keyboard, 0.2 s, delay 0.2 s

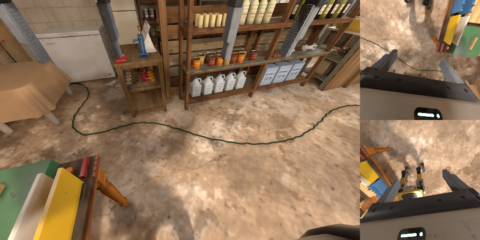R 142 82 260, 0 100 0, 99 0 17, 110. L -172 78 241, 0 100 0, -99 0 -17, 110. Base. Head -10 45. Camera 631, 0 71 70, 100 0 0

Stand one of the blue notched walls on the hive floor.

B -41 2 -3.7
